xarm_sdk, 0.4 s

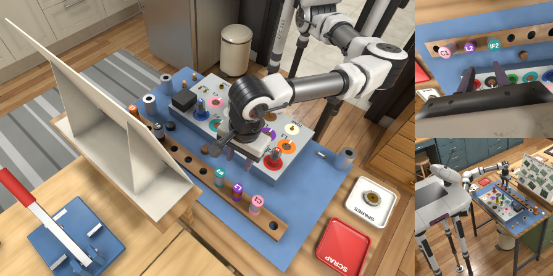R 805 123 995, -1 -1 -100, 9 -100 1, 41. Base. Camera 1123 299 1572, -45 -39 -80, -66 75 0
arm.set_servo_cartesian([805.0, 123.1, 995.2, 179.7, 0.3, 5.1])
arm.set_gripper_position(320)
base.move(0.0, 0.0, 0.0)

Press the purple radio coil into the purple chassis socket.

arm.set_servo_cartesian([841.2, 152.7, 968.4, 180.0, -0.5, -0.1])
base.move(-0.1, -0.2, 0.0)
